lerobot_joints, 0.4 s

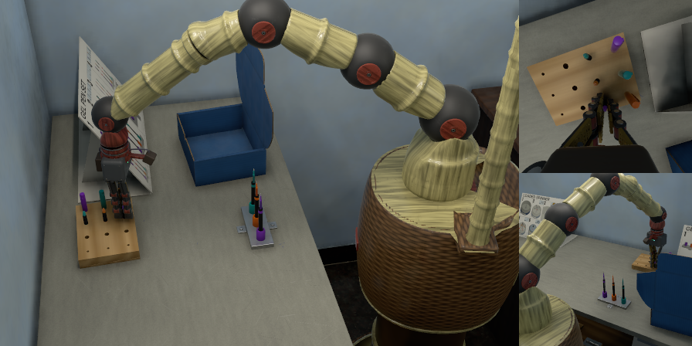R joints -1 56 1 73 0 49 -1, 779 9 53, 1 0 -100, 2 -100 0, 6. Torso joints 246. Base. Camera 367 1310 1193, 5 -79 -61, -100 -6 0
{"j1.pos": -0.5, "j2.pos": 56.1, "j3.pos": 1.0, "j4.pos": 72.7, "j5.pos": 0.3, "j6.pos": 49.5, "j7.pos": -0.7, "grip.pos": 5, "t1.pos": 245.9, "forward.pos": 0.0, "left.pos": 0.0, "turn_left.pos": 0.0}

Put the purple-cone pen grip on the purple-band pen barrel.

{"j1.pos": -0.6, "j2.pos": 53.2, "j3.pos": 1.0, "j4.pos": 74.5, "j5.pos": 0.3, "j6.pos": 50.6, "j7.pos": -4.0, "grip.pos": 0, "t1.pos": 246.0, "forward.pos": 0.0, "left.pos": 0.0, "turn_left.pos": 0.0}
